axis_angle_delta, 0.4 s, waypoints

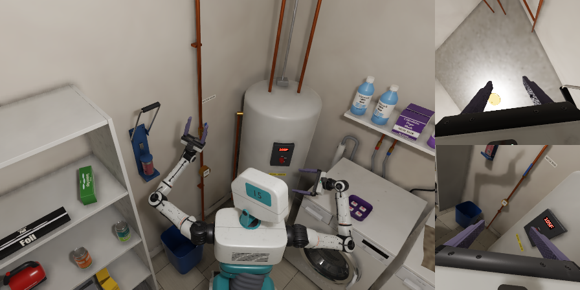R 453 -326 1054, 53 72 -45, 83 -36 42, 128. L 450 269 1458, -8 -22 97, 37 90 24, 85. Camera -705 155 2290, 76 1 -64, 3 -100 2

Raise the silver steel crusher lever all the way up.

right position: 0.0 0.0 0.0
left position: -1.6 7.0 2.5; rotation: -0.89 0.37 -0.27 25.7
